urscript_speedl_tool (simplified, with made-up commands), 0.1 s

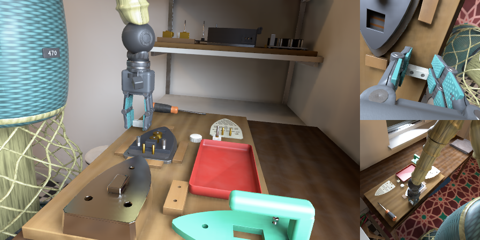R -109 236 693, 0 100 -1, -99 0 16, 41. Camera 280, 2 31 95, 100 -5 0

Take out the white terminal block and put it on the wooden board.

speedl(in_tool([0.001, -0.002, 0.008, 0.00, 0.00, 0.00]), a=5)
rq_move(183)
